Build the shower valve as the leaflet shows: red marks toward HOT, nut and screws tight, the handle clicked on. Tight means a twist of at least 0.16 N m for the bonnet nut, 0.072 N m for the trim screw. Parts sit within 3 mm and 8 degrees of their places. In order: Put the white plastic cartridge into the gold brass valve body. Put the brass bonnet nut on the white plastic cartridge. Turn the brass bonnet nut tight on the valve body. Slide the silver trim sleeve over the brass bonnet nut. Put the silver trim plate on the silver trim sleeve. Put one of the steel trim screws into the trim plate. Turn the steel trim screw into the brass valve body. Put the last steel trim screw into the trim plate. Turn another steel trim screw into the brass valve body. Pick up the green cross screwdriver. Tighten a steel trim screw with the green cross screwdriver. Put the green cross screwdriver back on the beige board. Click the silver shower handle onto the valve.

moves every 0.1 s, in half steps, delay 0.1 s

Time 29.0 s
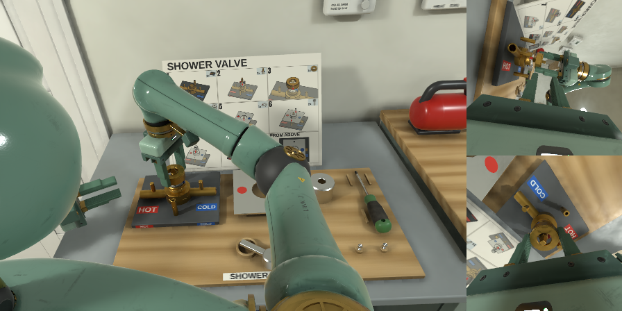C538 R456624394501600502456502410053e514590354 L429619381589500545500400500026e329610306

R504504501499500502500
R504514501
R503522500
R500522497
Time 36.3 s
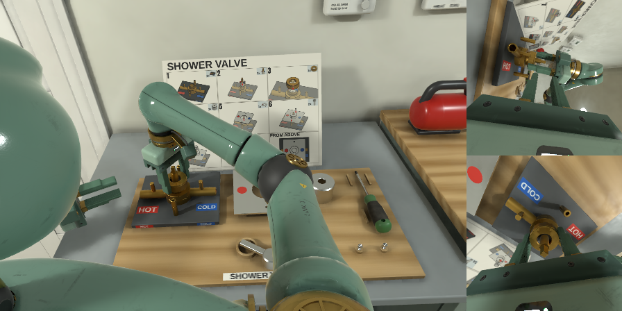C538 R457630394500600501441501419052e515593353 L429619381589500545500400500026e329610306

R502498501501508498490
R502498501501546498490
R502498501502586501500
R502498501502608501500
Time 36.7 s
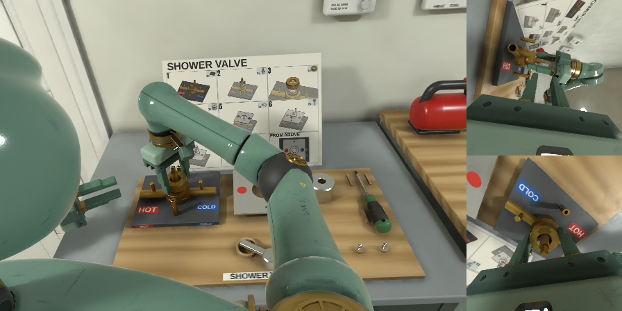C538 R457630394500600501437501422052e515592354 L429619381589500545500400500026e329610306

R502498501503614500500
R503498502503612500500
R503498502503614500500
R504498501503614500500
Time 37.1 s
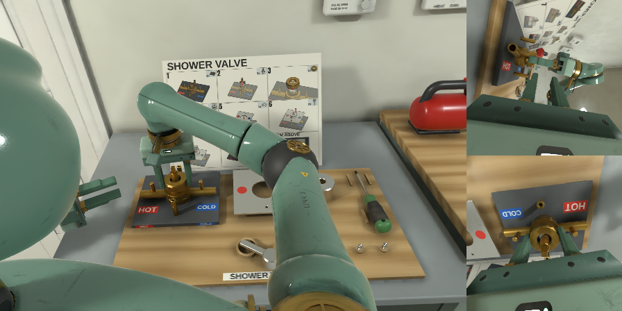C538 R457630394500600501400500496052e517586354 L429619381589500545500400500026e329610306

R504498501503614500500
R504498501503614500500
R504498501502614501500
R506498502502614501500
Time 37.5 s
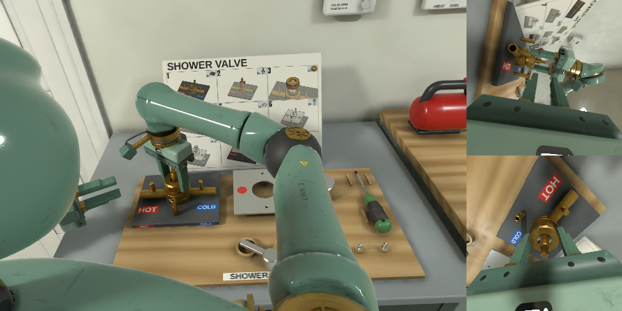C538 R456630394500600501422500563052e518580355 L429619381589500545500400500026e329610306

R507498500504614501500
R507498500504612501500
R506498499503614500500
R507500498503614500500
